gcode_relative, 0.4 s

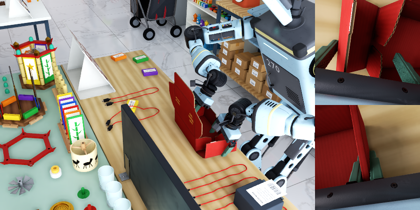R 503 -87 26, 57 -1 -82, -1 -100 1, 10. L 496 165 51, 17 -29 -94, -3 -96 29, 110. Base. Camera 1136 1113 987, -30 -77 -56, -94 35 1

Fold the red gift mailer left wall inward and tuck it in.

T1 G91 G1 X0.0 Y0.0 Z0.0 A0.0 B0.0 C0.0 S8.8
T2 G91 G1 X-1.3 Y-16.8 Z32.7 A-13.4 B-0.3 C-2.0 S98.9
